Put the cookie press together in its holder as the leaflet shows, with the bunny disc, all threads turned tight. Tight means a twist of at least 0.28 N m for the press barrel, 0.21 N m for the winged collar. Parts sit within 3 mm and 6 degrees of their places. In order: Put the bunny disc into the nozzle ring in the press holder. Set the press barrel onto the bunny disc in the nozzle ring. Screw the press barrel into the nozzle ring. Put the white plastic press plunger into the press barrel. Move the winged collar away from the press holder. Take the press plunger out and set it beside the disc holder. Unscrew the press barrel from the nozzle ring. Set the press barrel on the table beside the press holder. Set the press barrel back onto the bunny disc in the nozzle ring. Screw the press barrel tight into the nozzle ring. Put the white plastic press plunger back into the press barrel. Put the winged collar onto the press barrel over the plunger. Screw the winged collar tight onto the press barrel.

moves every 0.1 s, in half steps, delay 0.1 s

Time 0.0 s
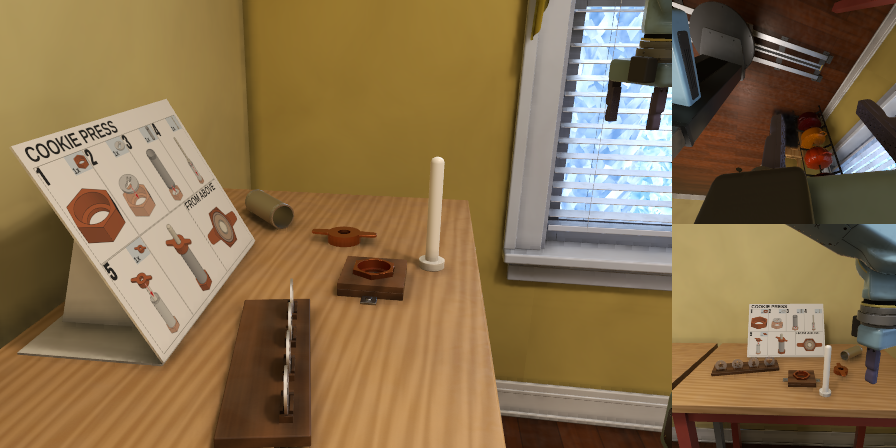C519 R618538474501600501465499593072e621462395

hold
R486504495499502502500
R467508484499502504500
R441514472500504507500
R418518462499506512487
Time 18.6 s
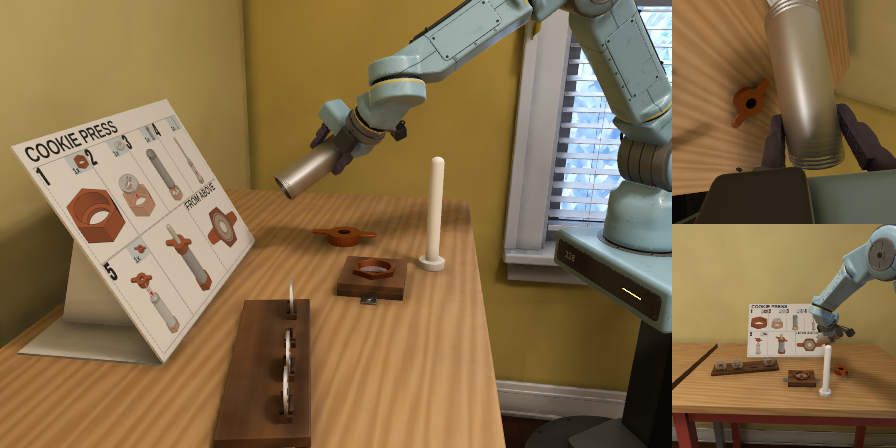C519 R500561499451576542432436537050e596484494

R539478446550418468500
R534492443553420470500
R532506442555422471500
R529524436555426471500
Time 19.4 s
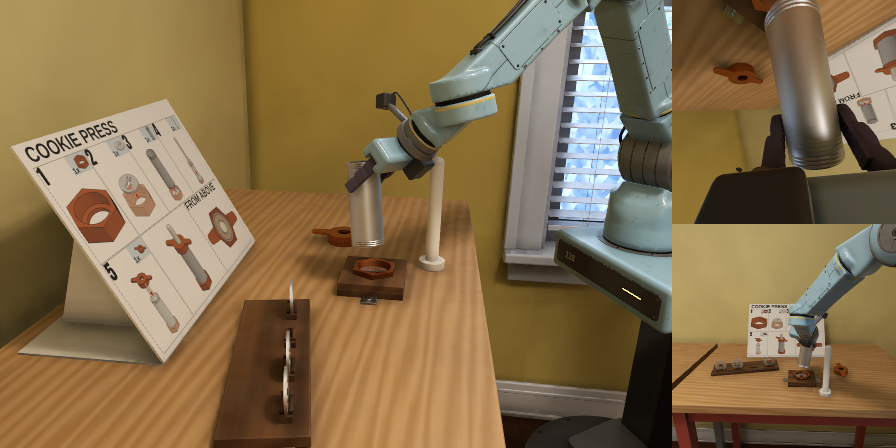C519 R515562474439571536443492418050e605480489

R502506494
hold
hold
R498506499
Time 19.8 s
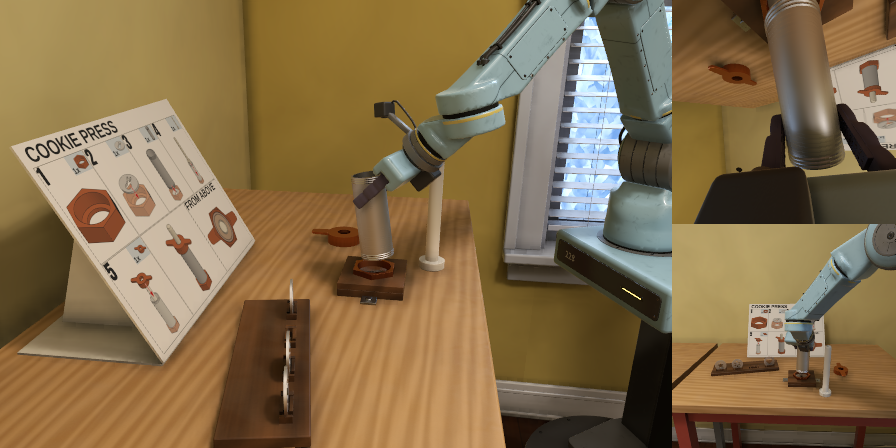C519 R516565471438571535452500413050e605481487

R497510498498500499500
R495514496
R495514496
R497514498
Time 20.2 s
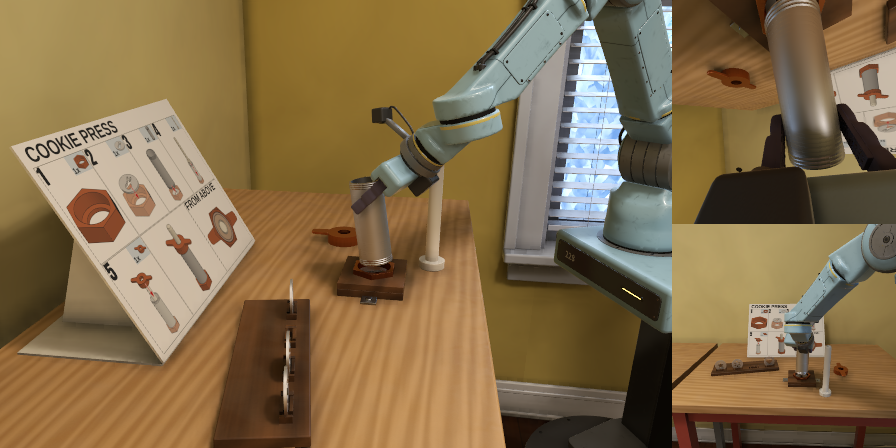C519 R515567471439571534451500413050e603482487

R500510500
R498506503
R492504504
R496502502502500507500
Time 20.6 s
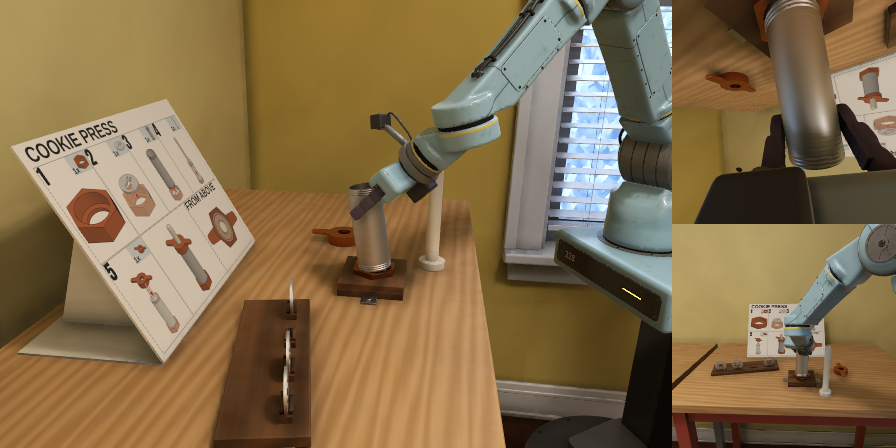C519 R514569471439571534452500412050e602484486

R507500498506500512500
R512500494508500516500
R512500494508500516500
R510500493507500513500
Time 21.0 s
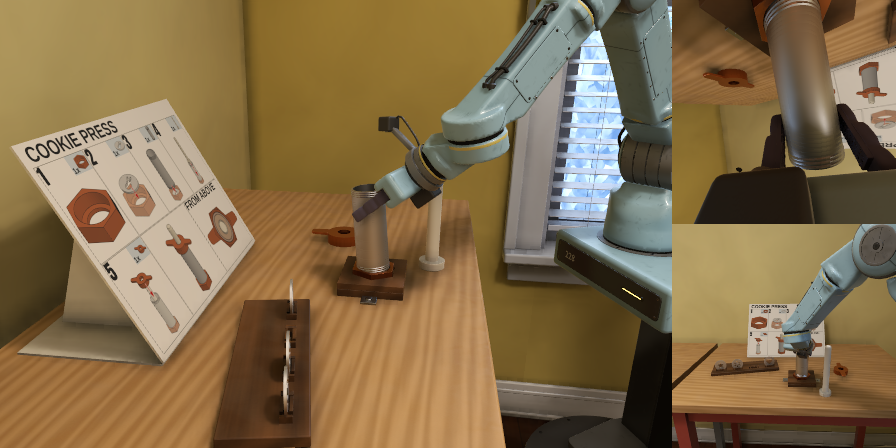C519 R516570470432563537452500412050e605484480

R509500494506500509500
hold
hold
hold
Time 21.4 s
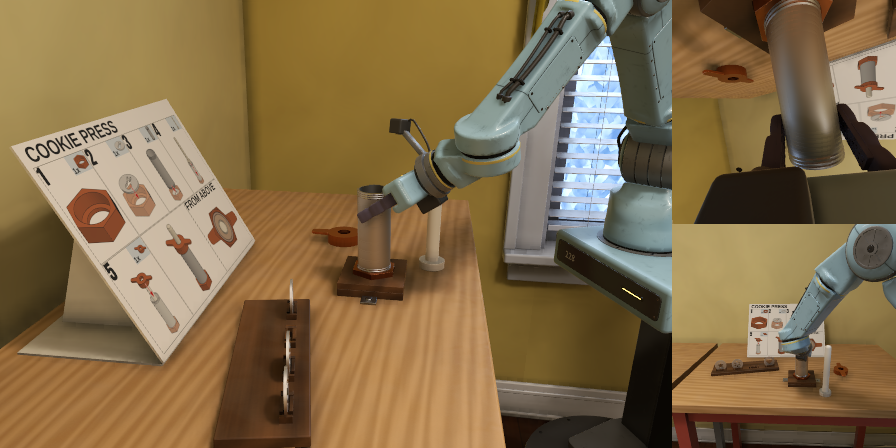C519 R517570469429559539452500412050e607485478

R500502500500500500514
hold
R501500498
hold
R500500500500500497500
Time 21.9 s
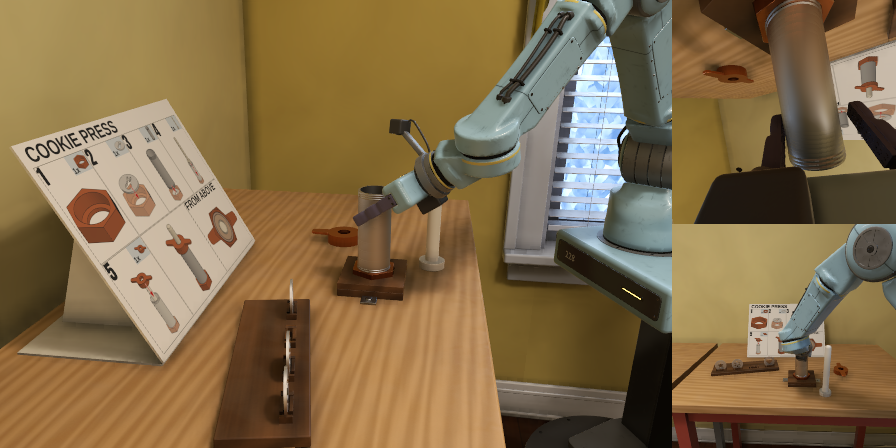C519 R517570469429559539452500412064e607485478

R504498505496496492500
R507496508492492484500
R508492506487486470500
R504492501483482459500
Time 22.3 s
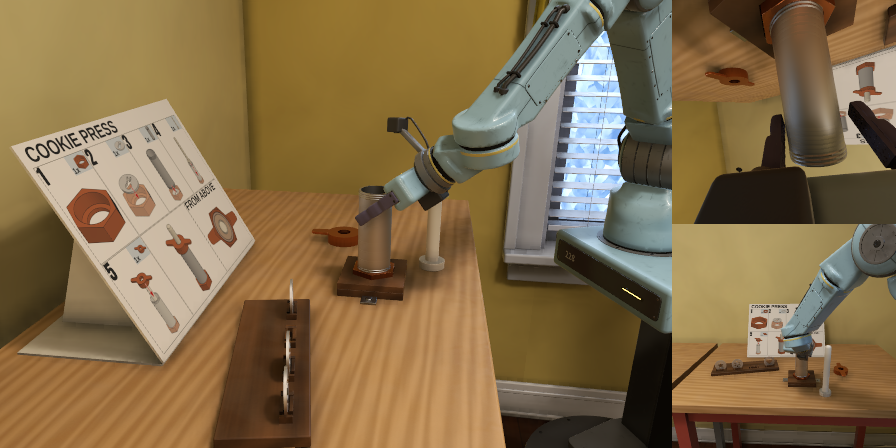C519 R518569470432565535454500411064e607483482

R500488500480480457500
R500486500483480457500
R498486499484480455500
R496488499485478453500
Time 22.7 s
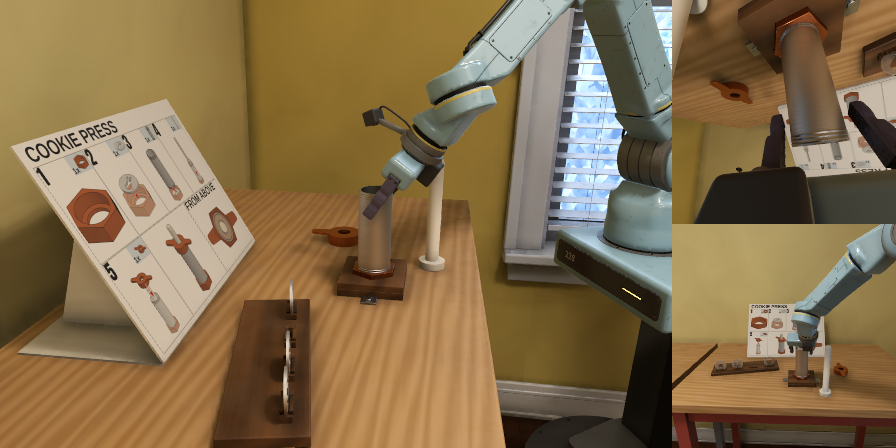C519 R519566470455588515470501405064e599479502

R494490501488478453500
R492490501491480450500
R493492500492482454500
R493494500494484465500
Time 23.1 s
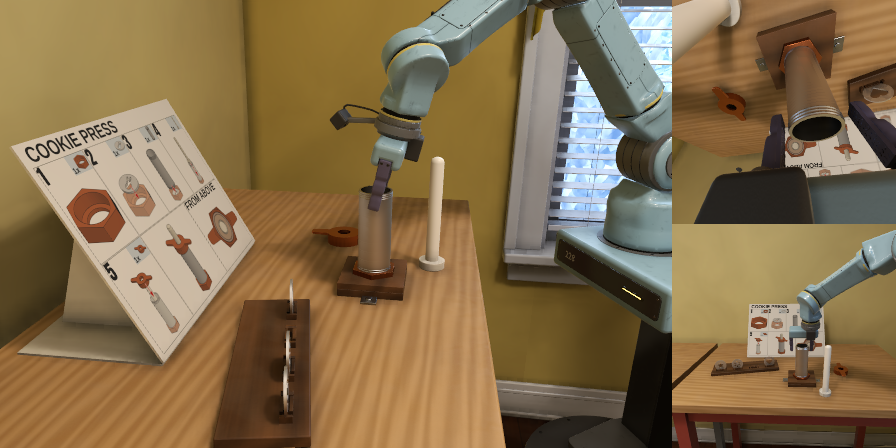C519 R517564471487599503486501401064e587485511

R496496499494490478500
hold
R500500500500500497500
hold
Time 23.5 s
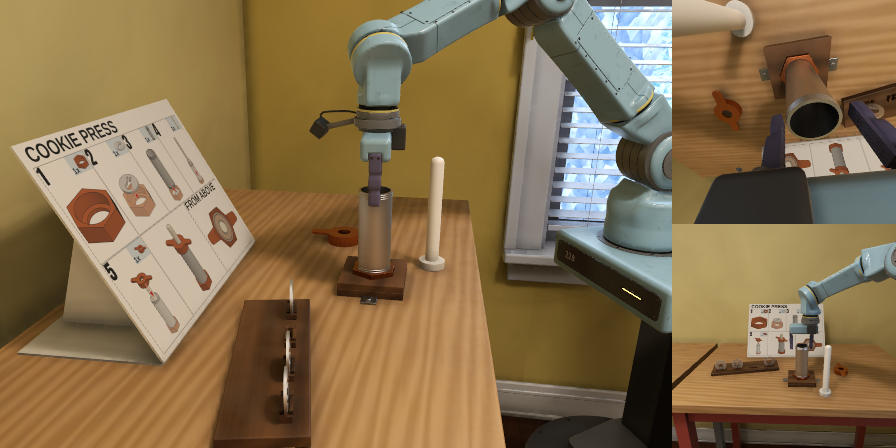C519 R516563471500600499492499400064e583489512

hold
R500500497502500501492
R500500493502500501460
R500500493501500498460
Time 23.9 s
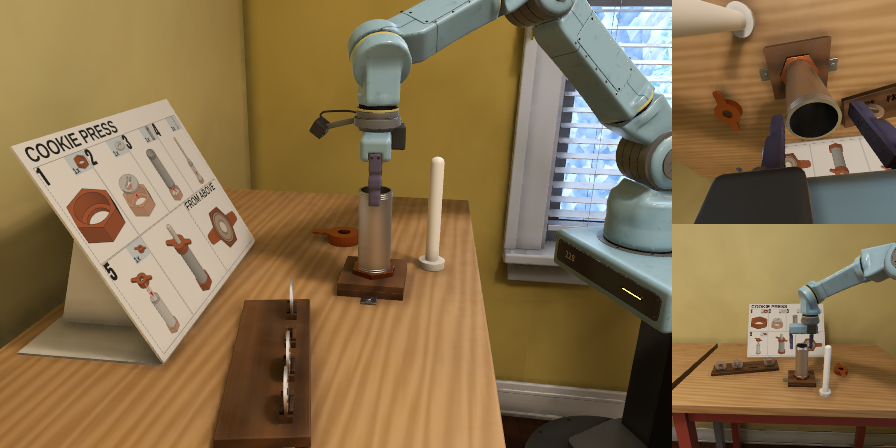C519 R516563470500600500492500400064e583489511

R500500497501500498460
R501500498500500500490
R500500500500500500490
R500500500500500500490
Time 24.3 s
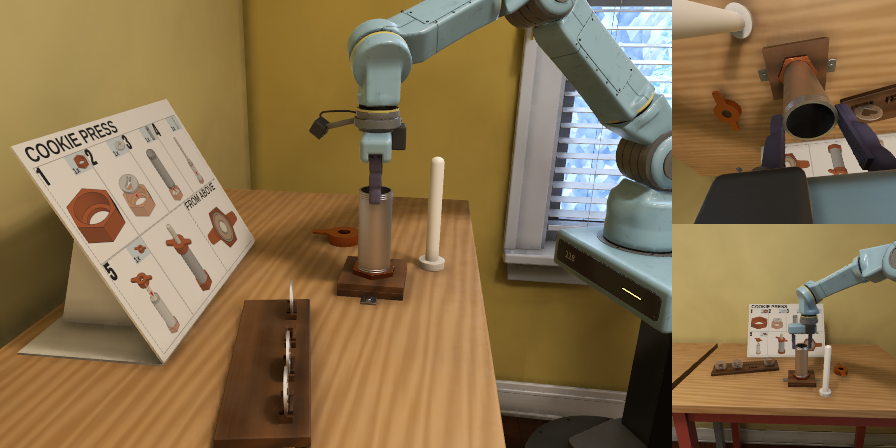C519 R516563470500600500492500400050e583489511

R501500498500504500500
R506500499500526500500
R510500497500552500500
R515500494500574500500
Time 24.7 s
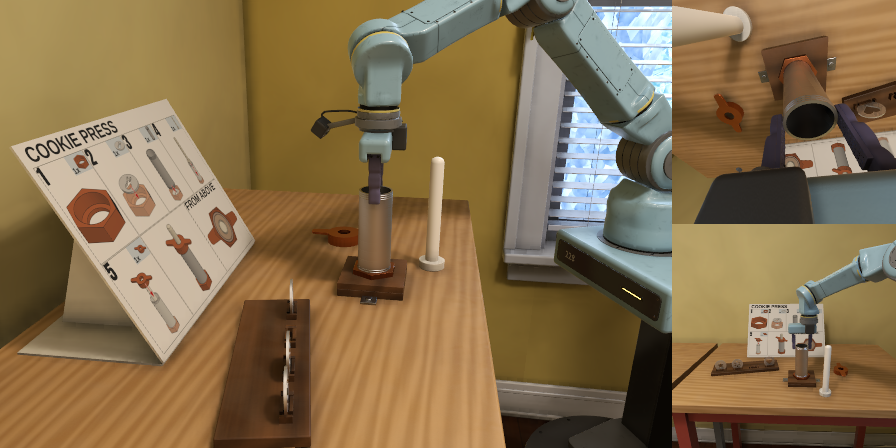C519 R517563469500600500484500401050e583489510

R517500491500592503500
R517500485500600503500
R513500483502602501500
R509500482500602500500
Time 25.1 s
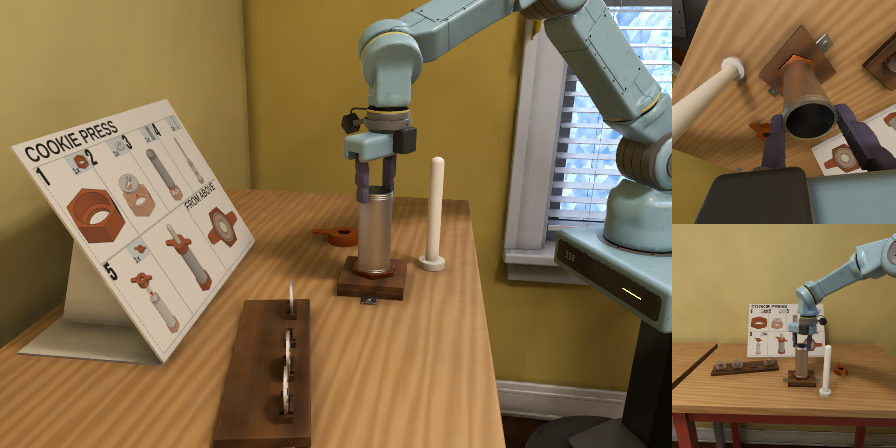C519 R521563468500600500427500432050e588486506

R506500479499604502500
R501500478500604503500
R498500476502606501500
R494500478502606501500
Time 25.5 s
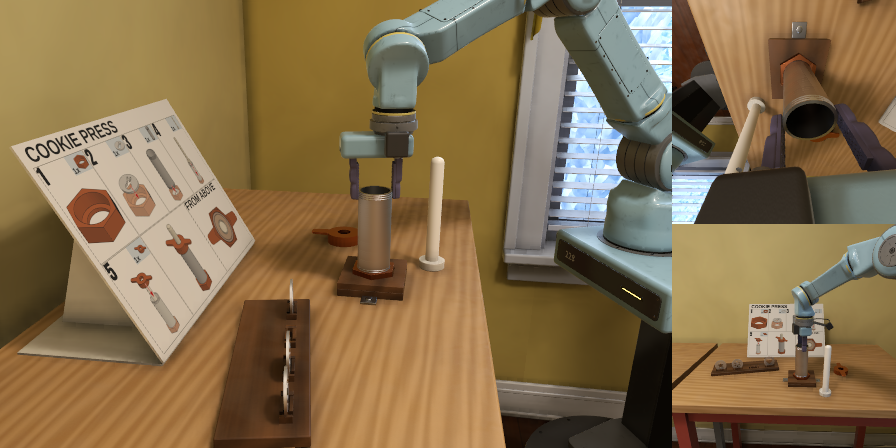C519 R522563463501600500400501503050e590486499

R489500479500610503500
R483500482500610503500
R481500485500612503500
R479500489500610503500
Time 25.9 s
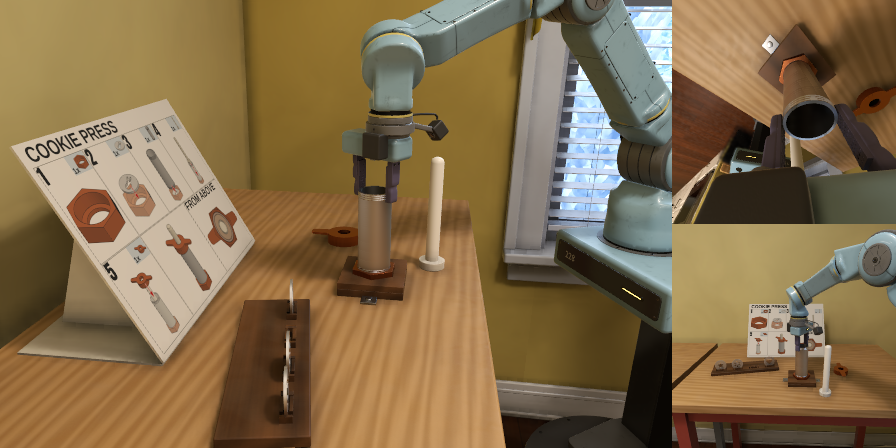C519 R520563459501600500434500575050e591489491

R476500495502610501500
R476500499502610501500
R476500505500610503500
R478500509500610503500e499524469
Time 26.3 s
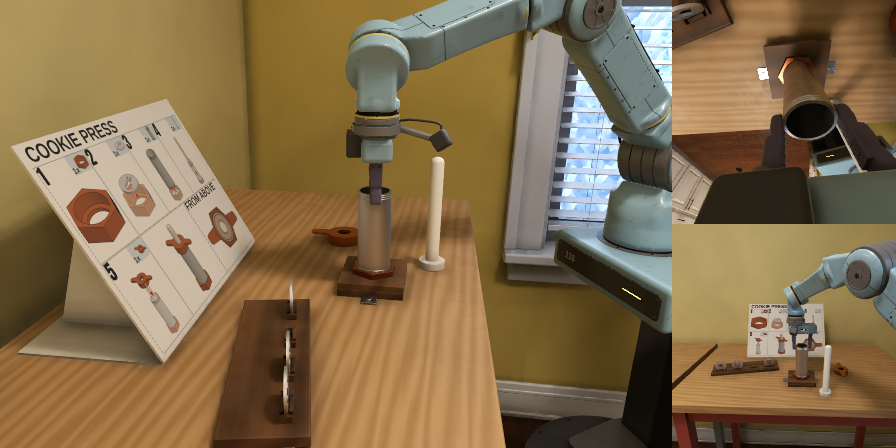C519 R515564457501600500512500599050e590494484

R480498513502610501500e499522472
R483498515502612501500e498520476
R487498520499610502500
R491500521499610502500
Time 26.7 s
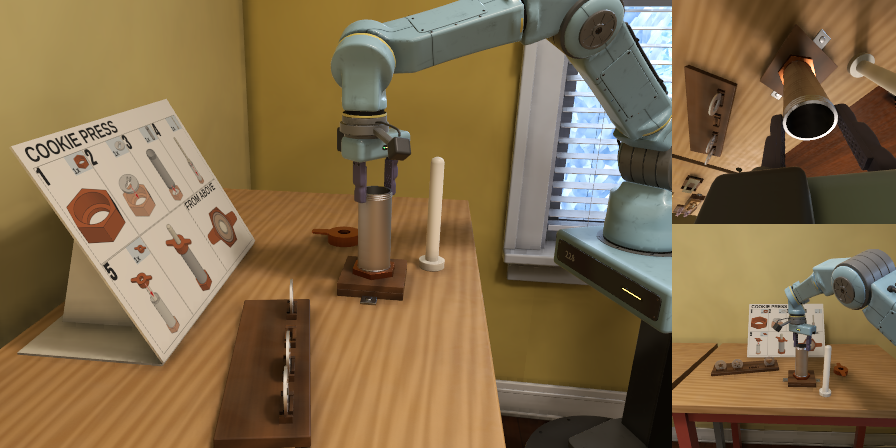C519 R511564460500600500582499558050e589499479

R496500522500610500500
R500498523502610501500
R506498522502610501500
R510498520499610502500
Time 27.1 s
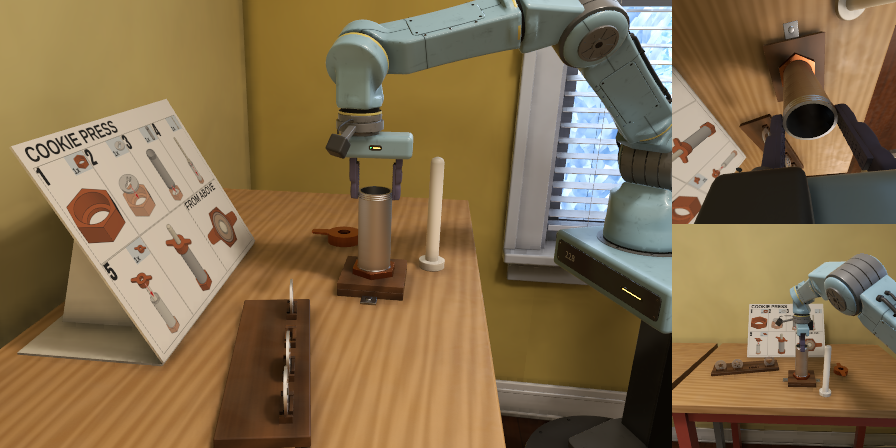C519 R510564465500600500597500477050e590501475

R514498518499610502500
R519498515500610500500
R523498510500610500500e524520458
R522498504500602500500
